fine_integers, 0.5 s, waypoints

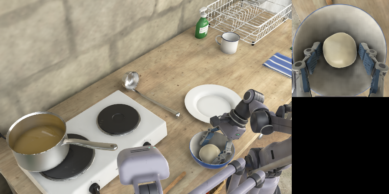R 177 -11 44, 21 46 -86, 91 -42 0, 75. Camera -146 635 905, 52 -53 -66, -72 -70 0
17693,-1086,4390,-23523,-14984,-6373,7529

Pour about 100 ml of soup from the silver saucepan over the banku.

19262,994,12467,-24066,-13672,-6717,7542
